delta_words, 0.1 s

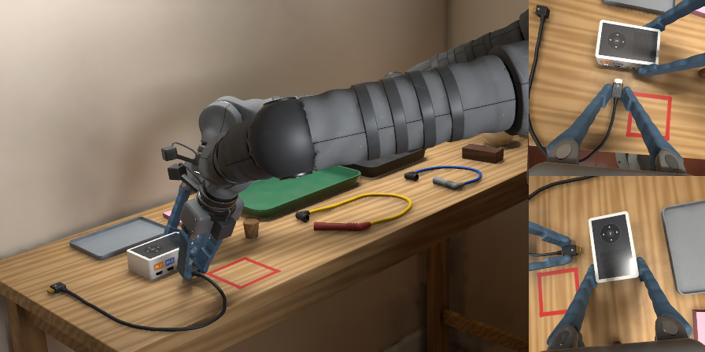R -192 637 1540, -37 87 -34, -68 0 73, 74. L -164 631 1428, -33 87 37, 75 0 66, 19. Camera 663, -2 31 95, 100 6 0

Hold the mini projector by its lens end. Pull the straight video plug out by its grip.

R right 0 open 22 L right 29 up 19 away 7 tipnear 1 cw 8 tipright 1 close 19
